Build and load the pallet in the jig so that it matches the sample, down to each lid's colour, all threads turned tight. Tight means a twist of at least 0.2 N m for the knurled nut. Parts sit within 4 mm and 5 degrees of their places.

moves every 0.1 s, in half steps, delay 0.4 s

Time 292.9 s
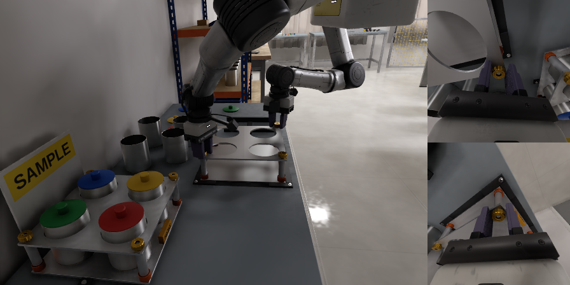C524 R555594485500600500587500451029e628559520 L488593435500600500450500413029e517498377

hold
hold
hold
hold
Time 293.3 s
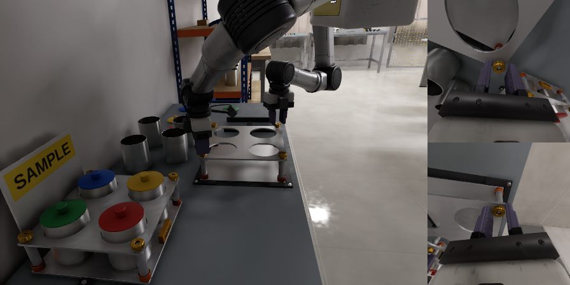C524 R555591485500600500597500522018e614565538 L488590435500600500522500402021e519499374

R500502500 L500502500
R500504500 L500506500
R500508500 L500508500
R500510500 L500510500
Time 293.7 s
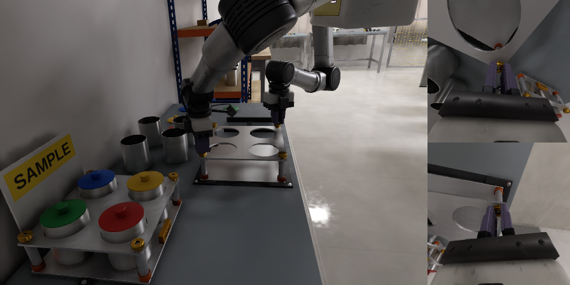C524 R555591485500600500597500523012e614565538 L488590435500600500522500402012e519499374

R500514500 L500512500
R500518500 L500516500
R502524500 L500520500
R502528500 L500526500
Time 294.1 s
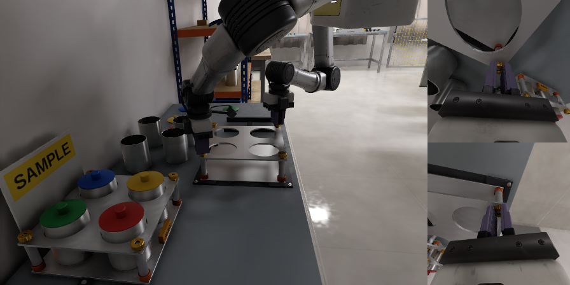C524 R555591485500600500597500522011e614565538 L488591435500600500522500402012e519500374

R502530500500508500500 L500526500500510500500
R502530500500524500500 L500528500500524500500
R502530500500536500500 L502528500500536500500
R502530500500542500500 L502528498500540500500
R502530500502532500500e520496484 L504528500500532500500
R504530500500518500500e510498497
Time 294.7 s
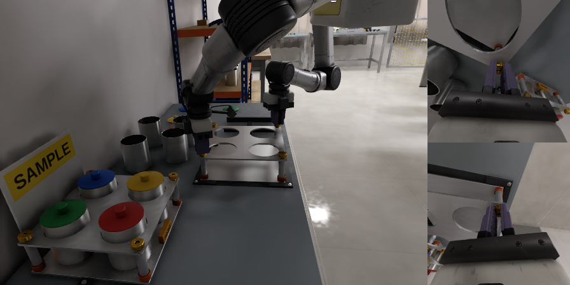C524 R555591485500600500598500521012e615564537 L488591435500600500520500402012e519500375

R504530500500506500500
hold
hold
R504530500500512500500 L506528495500512500500
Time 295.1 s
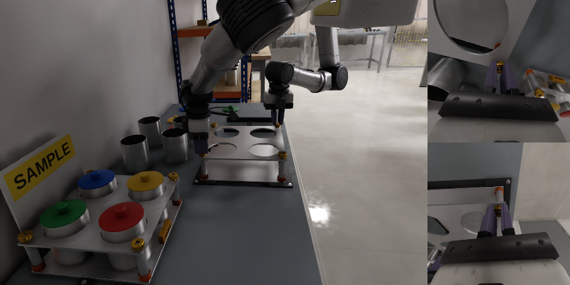C524 R555591485500600500600500498012e619563532 L487591435500600500497500400012e519499375

R506530497500528500500 L508528495500528500500
R506530497500540500500 L507528493500540500500
R506530497500544500500 L507528493500544500500
R506528497500546500500 L507528493500546500500e495504511
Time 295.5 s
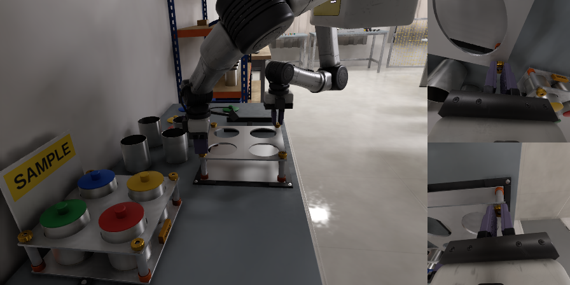C524 R555591485500600500600500496012e619563532 L487591435500600500495500400011e519499375

R506530497500546500500 L507528493500546500500e495502511
R506530497500544500500 L508528495500544500500
R506528497500544500500e523486474 L508528495500544500500
R506528497500534500500e516492480 L508528495500534500500
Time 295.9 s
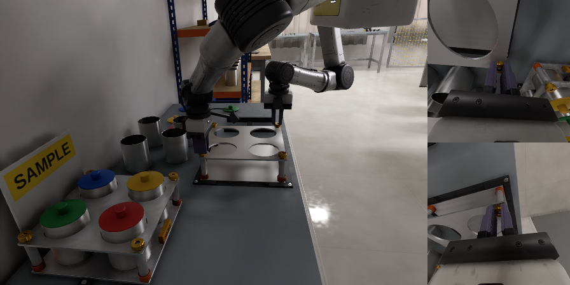C524 R555591485500600500596500474012e623562527 L487591435500600500473500404012e518498375

R506530497500520500500e511496491 L508528495500518500500
Re506498499
hold
hold
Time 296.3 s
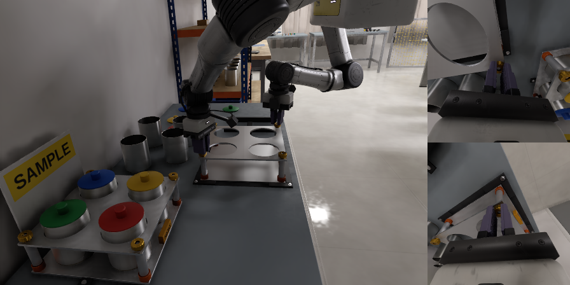C524 R555591485500600500584500446012e628560520 L487591435500600500445500416012e517496377

R504520498 L508520495
R504508498500502500521 L506506497500502500521
R504500498 L504496498
R504494498 L504492498
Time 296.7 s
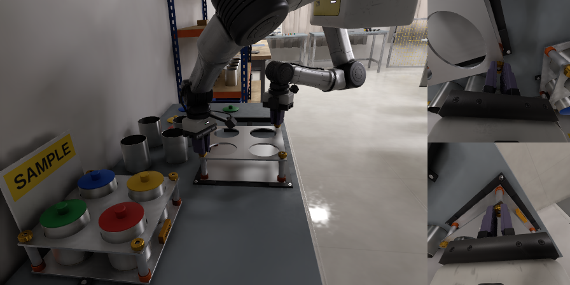C524 R555591485500600500580500440011e628559518 L487591435500600500440500420012e517495377

R502492500 L500490500
hold
hold
hold
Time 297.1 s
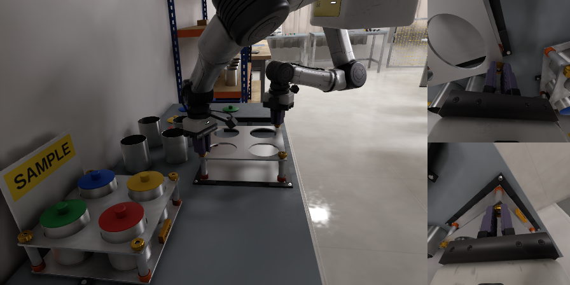C524 R555591485500600500580500440012e629559518 L488591435500600500439500421017e517495376

hold
hold
hold
hold
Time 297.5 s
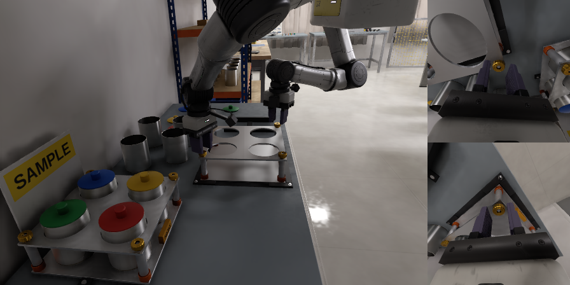C524 R555590485500600500579500439032e629559517 L488589435500600500439500421033e517494376

R498504500 L500504500
hold
L500504500
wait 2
R500500500500454500500e476516543
R500500500500406500500
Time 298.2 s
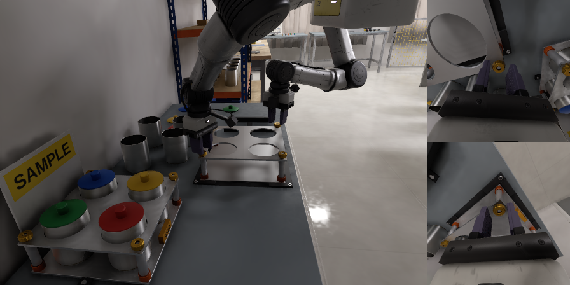C524 R555590485500600500579500439032e629559517 L488590435500600500439500421033e517495376

R498502504502384500500e435528595
R500502502500382500500
R500502500500382500500e424516588
R500502500500382498500
R500502500500382498500e413504575
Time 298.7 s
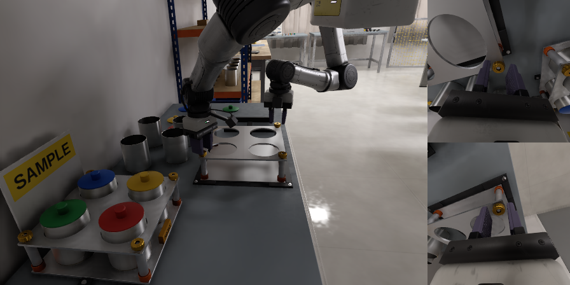C524 R555590485500600500597500477032e624562525 L488590435500600500439500421033e517495376

R500502500500382498500
R500500500500382498500
R500500500500382498500
R500500500500384498500e409480551
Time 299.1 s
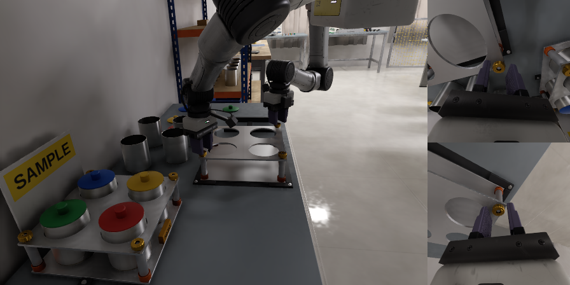C524 R555590485500600500576500565032e605565546 L488590435500600500439500421033e517495376

R500502502500390498500
R498502502500430500500
R500500500498472500500
R504500498
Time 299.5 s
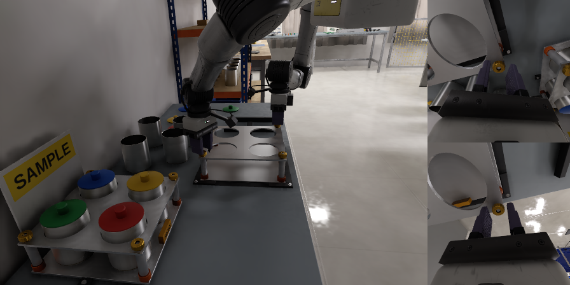C524 R555590485500600501512499599032e591564555 L488590435500600500439500421033e517495376

hold
R498498500 L500498500
R500486500 L500490500
R500474498500492500500 L500478500500494500500
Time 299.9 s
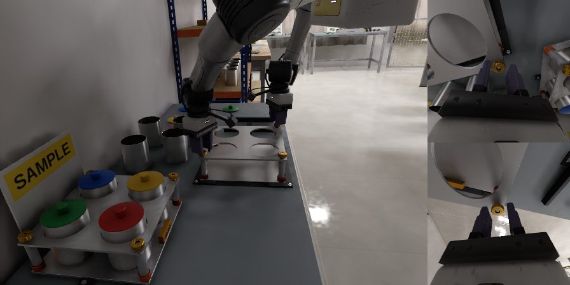C524 R555590485500600500470500595032e580561561 L488590435500600500439500421033e517495376

R500468498500462500500 L500470500500472500500
R498468498500430500500 L500468500500446500500
R498476502502410500500 L500476500500420500500e505492487
R498484502502410498500 L500484500500406500500
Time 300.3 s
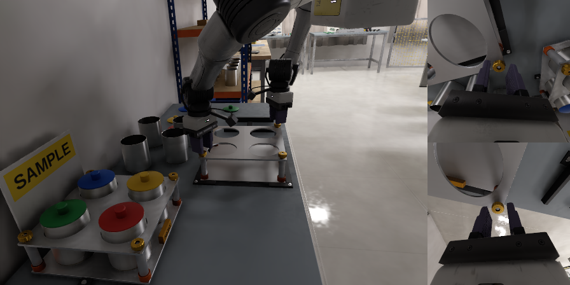C524 R555588485500600500468500595032e579561561 L488588435500600500440500420033e517493375

R500492502500430498500 L498490500500408500500
R502496500500456498500 L500494500500420498500
R502500500500478500500 L502498500500442500500
L502498500500464500500
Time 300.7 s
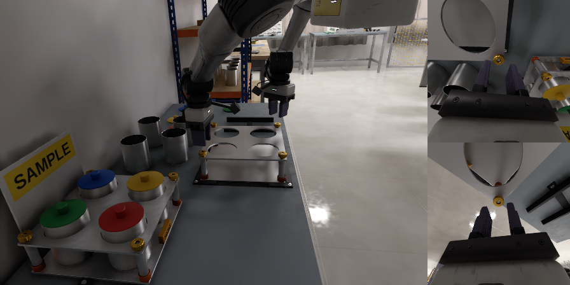C524 R555582485500600500422499563032e566556563 L488583435500600500487500401033e518492373

L500498500500482500500
hold
hold
hold
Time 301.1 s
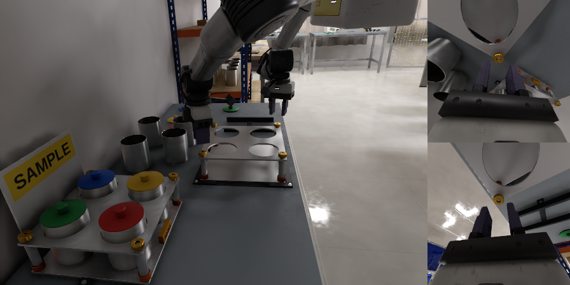C524 R555582485500600500411500545032e562554564 L488582435500600500529500404033e519494372

hold
R500498500
L500498500
hold
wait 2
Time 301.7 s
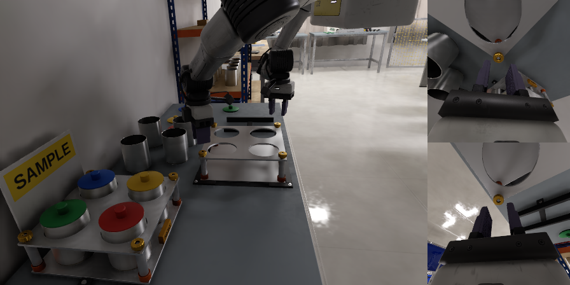C524 R555582485500600500411500545032e562554564 L488582435500600500534500406033e519494371

B500499503
B500497512
B499494525
B498492538
B498489550
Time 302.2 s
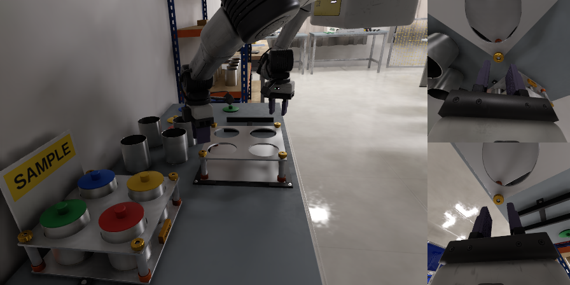C524 R555582485500600500411500545032e562554564 L488581435500600500534500406033e520494371

B497486560
B496484568
B495482575
B494482578
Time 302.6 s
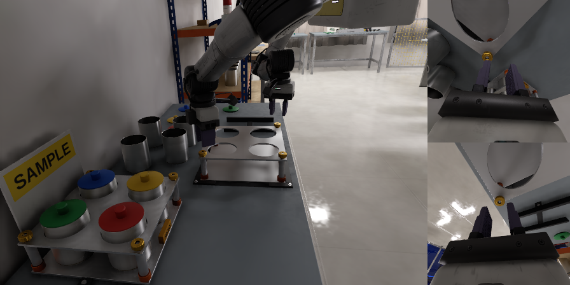C524 R555582483500600500408500538032e557554563 L493581428500600500541500409033e527494368

B492482580
B491483578
B491484575
B492486569
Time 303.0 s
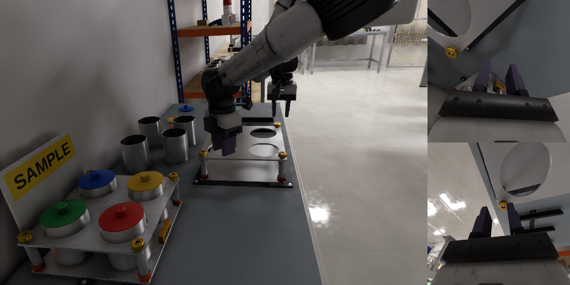C524 R556582480500600500402500519032e543554559 L506581413500600500559500419033e550494361

B492489560
B492491550
B494493539
B496496526
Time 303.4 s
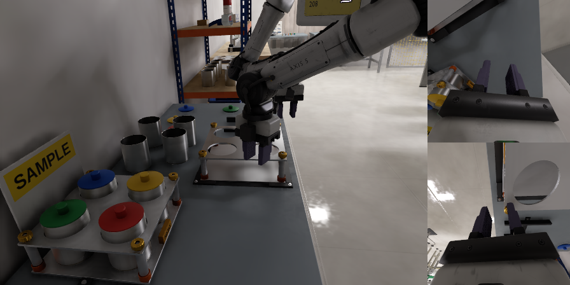C524 R561582476500600500400500494032e527554547 L529581398500600500577500436033e588494359

B498498512
hold
hold
hold
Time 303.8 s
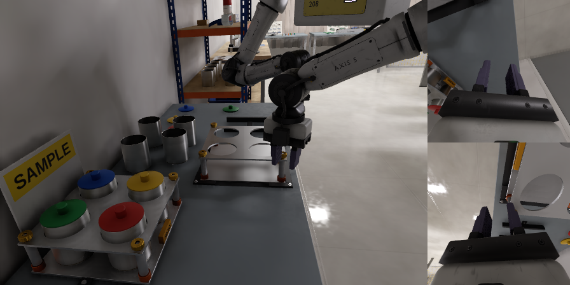C524 R565582474500600500401500483032e523554542 L541581394500600500583500445033e602494361

hold
hold
hold
hold
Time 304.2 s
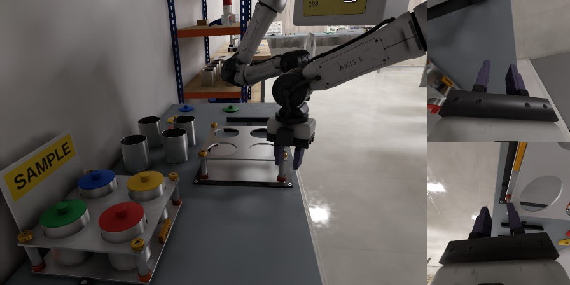C524 R565582474500600500402500482032e522554541 L542581393500600500584500446033e605494362

hold
hold
hold
hold
hold
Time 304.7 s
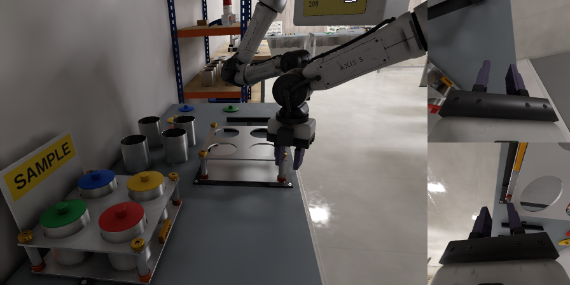C524 R565582474500600500402500482032e522554541 L542581393500600500584500446033e605494362

hold
R486500499500500500540 L504498498500486500500
R468500499500500500540 L507496493500470500500
R438500498500502500540 L515494486500442500500
R411502499500502500540 L520492482500418500500
R383502500500502500540 L526490479500398500500e539504488
R365502499500502500540 L526486477500388500500e541500488
R357500498500504500540 L528486475500382500500e543502490
